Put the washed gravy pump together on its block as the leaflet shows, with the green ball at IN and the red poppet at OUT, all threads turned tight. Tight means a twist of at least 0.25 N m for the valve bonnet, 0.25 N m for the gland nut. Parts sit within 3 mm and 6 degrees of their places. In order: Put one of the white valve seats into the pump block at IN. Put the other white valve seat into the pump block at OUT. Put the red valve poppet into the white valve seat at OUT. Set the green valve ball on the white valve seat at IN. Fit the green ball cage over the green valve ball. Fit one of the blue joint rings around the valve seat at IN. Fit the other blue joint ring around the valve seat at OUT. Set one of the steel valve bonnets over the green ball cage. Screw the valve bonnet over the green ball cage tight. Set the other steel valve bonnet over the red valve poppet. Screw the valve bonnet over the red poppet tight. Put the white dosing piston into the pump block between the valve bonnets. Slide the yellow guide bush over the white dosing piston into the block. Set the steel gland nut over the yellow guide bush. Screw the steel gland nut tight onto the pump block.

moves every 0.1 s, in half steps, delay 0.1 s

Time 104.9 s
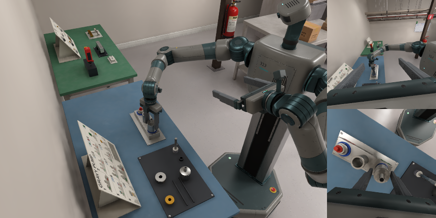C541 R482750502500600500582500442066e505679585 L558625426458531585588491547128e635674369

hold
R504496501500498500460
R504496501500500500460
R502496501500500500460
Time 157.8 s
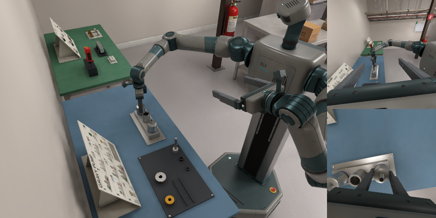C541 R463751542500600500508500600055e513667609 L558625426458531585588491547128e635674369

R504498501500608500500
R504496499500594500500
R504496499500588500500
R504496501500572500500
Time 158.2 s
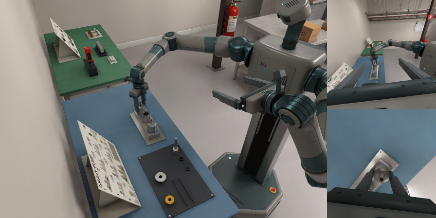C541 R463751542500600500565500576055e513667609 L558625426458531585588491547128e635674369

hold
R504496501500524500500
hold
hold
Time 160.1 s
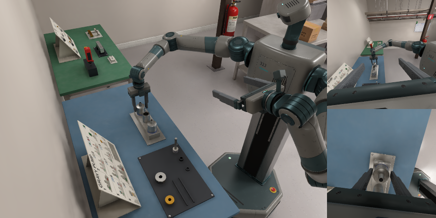C541 R463752542500600500590500544067e514668609 L558625426458531585588491547128e635674369

R503464499
R503434499
R505406498499498502500
R510398489499488504497
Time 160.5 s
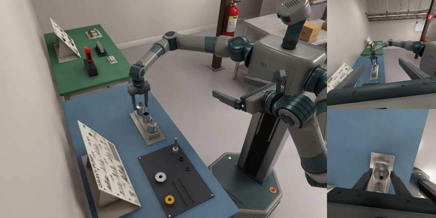C541 R463745542500600500590500543067e514665610 L558625426458531585588491547128e635674369

R521412476495474507500
R537442456492454512497
R549472437487434519500
R561492422486420523496
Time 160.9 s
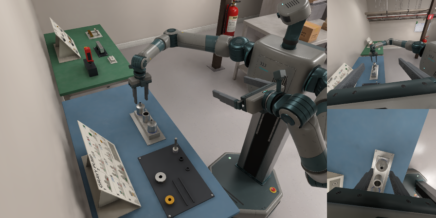C541 R465732538496600497584505555061e515662612 L558625426458531585588491547128e636674369

R566502415484412526500e507496511
R566504413486410529495
R569504412485410531500
R571506410487412531496
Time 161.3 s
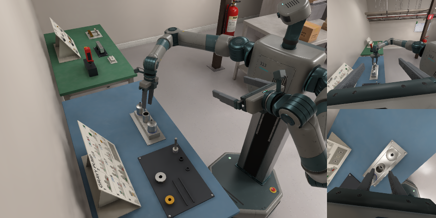C541 R477732523485597483540522589052e516662615 L558625426458531585588491547128e635674369

R571506410486412533500
R571504410488412536496
R571504410487414538500
R573502411486416540496
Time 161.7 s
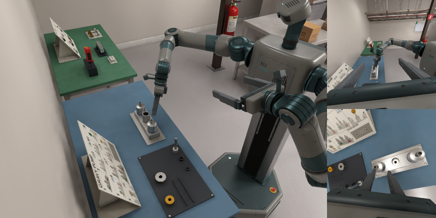C541 R487733510479593468492530595044e516663614 L558625426458531585588491547128e635674369

R573502411486418542500
R575502412485418543495e490520480
R576502410487420544500e485524471
R574502414486424546496e485528469
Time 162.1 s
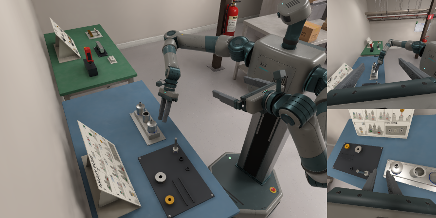C541 R500734492478583449436527571035e515668611 L558625426458531585588491547128e635674369

R572502415484428545500e486532468
R566502426485436543500e488530468
R558500437487446538500
R544498452490460528500
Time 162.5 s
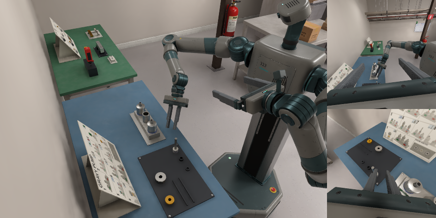C541 R511735478482573434408510537031e512673606 L558625426458531585588491547128e635674369

R533498467491472520500
R522500480494484511497
R511498491496492505500
hold
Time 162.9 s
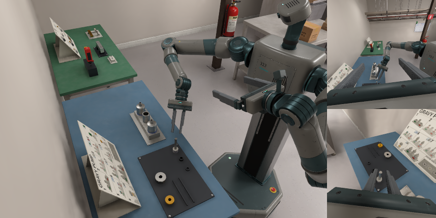C541 R516735473485568428402501522030e512675604 L558625426458531585588491547128e635674369

hold
R502498501
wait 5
R502500501
hold
hold
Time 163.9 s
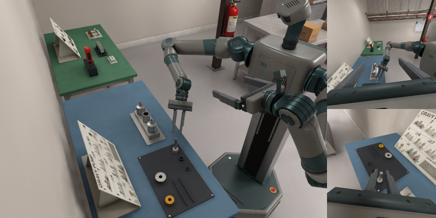C541 R516735473485567427402500520028e512675604 L558625426458531585588491547128e635674369

hold
R501506496
R501516490
R500532483
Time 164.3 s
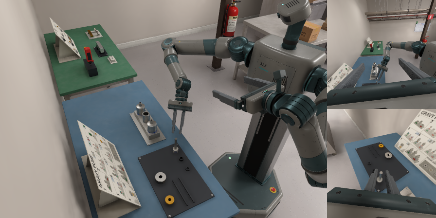C541 R516736472485567427402500520028e512676603 L558625426458531585588491547128e635674369

R498544476
R497548478
R498544482
R501532490
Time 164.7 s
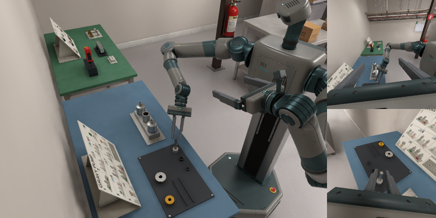C541 R515744468485567427402500520028e511681599 L558625426458531585588491547128e635674369

R501520496
R504510499
hold
hold
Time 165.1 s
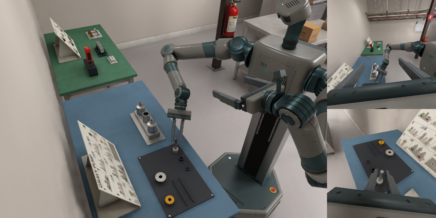C541 R515747468485567427402500520028e511683599 L558625426458531585588491547128e635674369

R502498501
hold
hold
R502498501502500501472
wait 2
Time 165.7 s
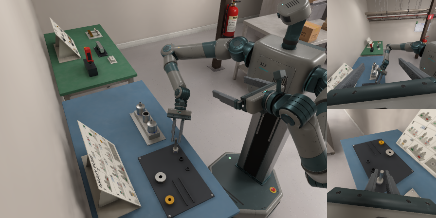C541 R515747468485568428402500520013e511683598 L558625426458531585588491547128e635674369

hold
R502490501
R501478503
R495456509499502502500e495470509
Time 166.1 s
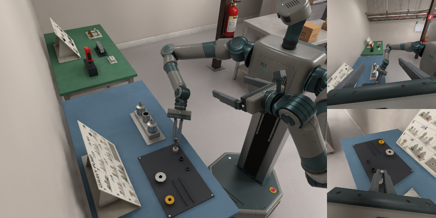C541 R515746468485568428402500520013e511682599 L558625426458531585588491547128e635674369

R484434522499506502500
R468418542500512500500
R452410559498516499500
R443408571498520499500
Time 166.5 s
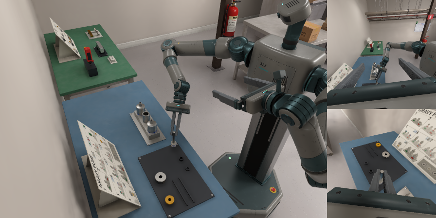C541 R510734474481568429403500526013e512674605 L558625426458531585588491547128e635674369

R437408578500522500500
R434412581500524500500
R431420582499524502500
R430430586499526502500
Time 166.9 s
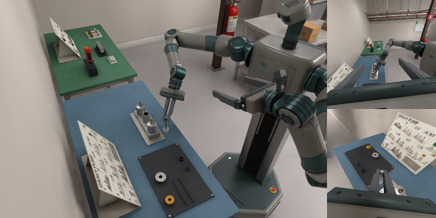C541 R500721486473568432407500537013e517665615 L558625426458531585588491547128e635674369

R426442591499526502500
R422458596500528500500
R419470599500528500500
R419486599500528500500
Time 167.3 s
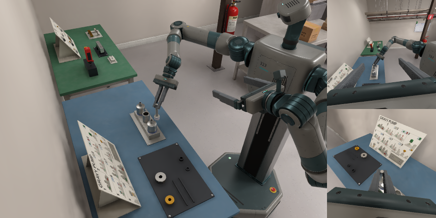C541 R485712503461568437415500553013e528655629 L558625426458531585588491547128e635674369

R424500596499528502500
R436516581499524502500
R452528564502518501500
R469532540502512501500
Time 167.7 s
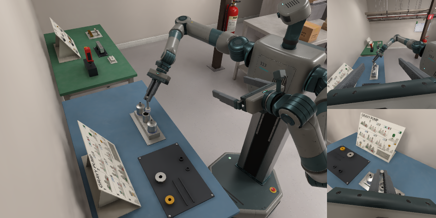C541 R473714518453567443423500564013e534651635 L558625426458531585588491547128e635674369

R484530522
R497520508
hold
R504500499
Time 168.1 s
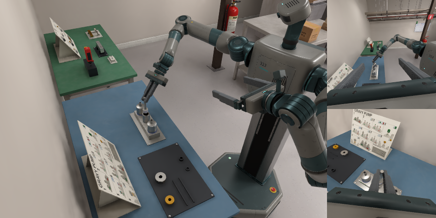C541 R471719521451568445425500566013e534651635 L558625426458531585588491547128e635674369

hold
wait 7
R504502501
R504506501
R504516501
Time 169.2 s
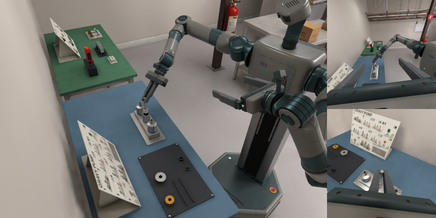C541 R471719521451568445425500566013e534652635 L558625426458531585588491547128e635674369

R504522501
R504530501
R504532501
R504534499
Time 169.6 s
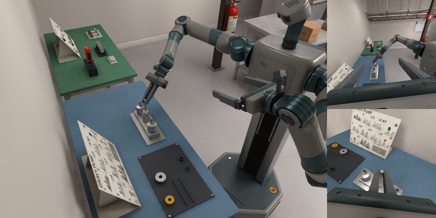C541 R471723521451567445425500566013e533653634 L558625426458531585588491547128e635674369

R504536501
R504536501
R504536501
R502536501
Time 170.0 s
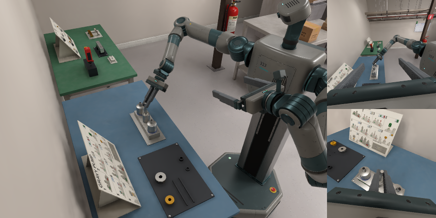C541 R471730521451567445425500566013e532654633 L558625426458531585588491547128e635674369

R502534501
R504528501
R504522501
hold
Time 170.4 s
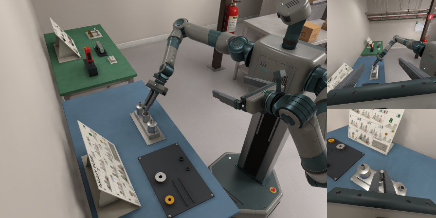C541 R471736521451567445425500566013e530656632 L558625426458531585588491547128e635674369

hold
hold
R502498501500500500512
hold
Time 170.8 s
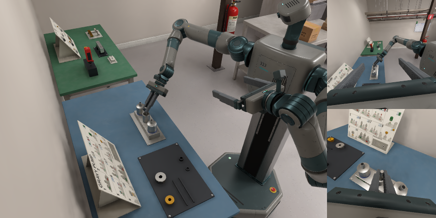C541 R471737521451567445425500566013e530656631 L558625426458531585588491547128e635674369

hold
R504498499
R504494499
R504478499
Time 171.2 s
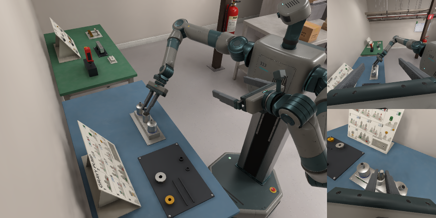C541 R471737521451567445425500566025e530656631 L558625426458531585588491547128e635674369

R503454499
R503422499
R506402494
R510406478499496502500
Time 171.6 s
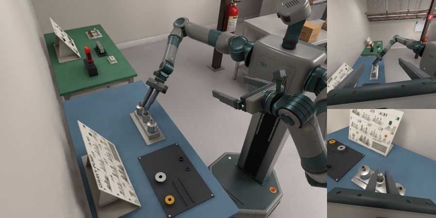C541 R471727521451567445425500566025e533653633 L558625426458531585588491547128e635674369

R516430455499492502504
R523470421497486501500
R530504396497482501503
R536528379497478501500e431552425
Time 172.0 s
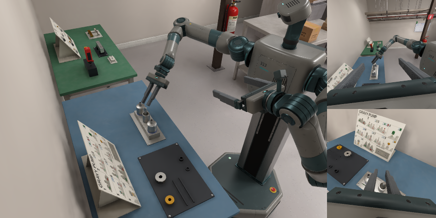C541 R474720510454567441421500561032e528656629 L558625426458531585588491547128e635674369

R538536371497476501503e429554412
R540536368497476503500e431552406
R541538368497476503503
R541538368497476503500
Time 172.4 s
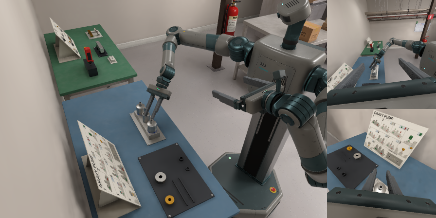C541 R480726487463565434413500550038e517665615 L558625426458531585588491547128e635674369

R539540370497476501503
R539540370497476501500
R541540370497476501500e456550388
R541540370497476501500e462546385
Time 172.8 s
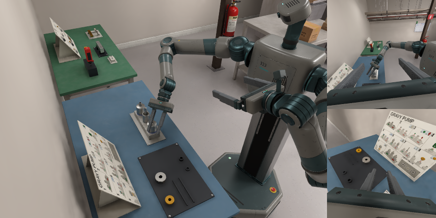C541 R485733468471564429408500538041e510672602 L558625426458531585588491547128e636674369

R541538370496476501505e468542385
R541538370496476501500e474540381
R541538370497476503503e479536378
R541538370497478503500e484532376
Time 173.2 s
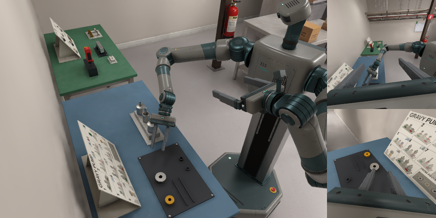C541 R492741443482563424403500523049e503681577 L558625426458531585588491547128e635674369

R541538370497478501503
R540538372496476501500
R539538374496476501503
R538536378496478501500e500500365
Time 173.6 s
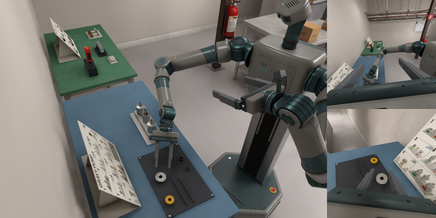C541 R499748420493561421400500509055e502685556 L558625426458531585588491547128e636674369

R536534385497480501500e504490366
R530528400497482501500
R525522422497486501500
R519514445497490501500
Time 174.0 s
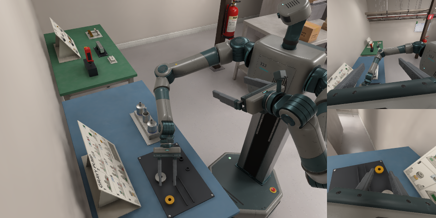C541 R504754402502560420400500497055e503683536 L558625426458531585588491547128e635674369

R512508466499494502500
R508504484
R505500493500498500500
hold
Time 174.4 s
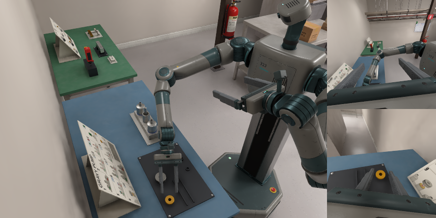C541 R505755397504560420400500494055e504682531 L559625426458531585588491547128e636674369

hold
hold
hold
R506506494
R507516486
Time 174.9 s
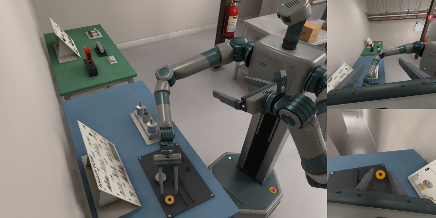C541 R505756397505560420400500494055e504682530 L559625426458531585588491547128e636674369

R508530477
R507536475
R507534481
R505524491e511508474
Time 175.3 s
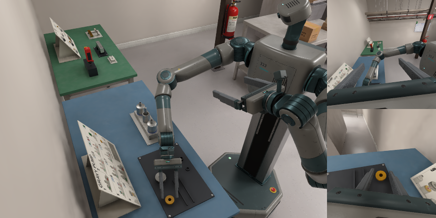C541 R506761393505560420400500494055e505684526 L559625426458531585588491547128e636674369

R503512499e506502483
hold
hold
hold
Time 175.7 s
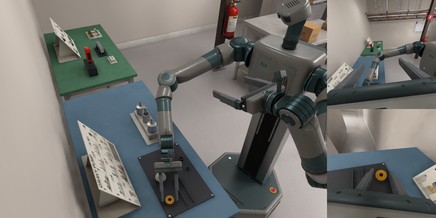C541 R506763392505560420400500494055e506685523 L559625426458531585588491547128e636674369

hold
hold
R507496505
R508496507
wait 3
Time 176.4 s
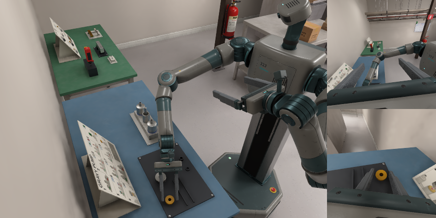C541 R506763393505560420400500494055e506685524 L559625426458531585588491547128e636674369

hold
R506496502500500500460
R506496502500500500460
R506496502500500500460
R506498502500500500490
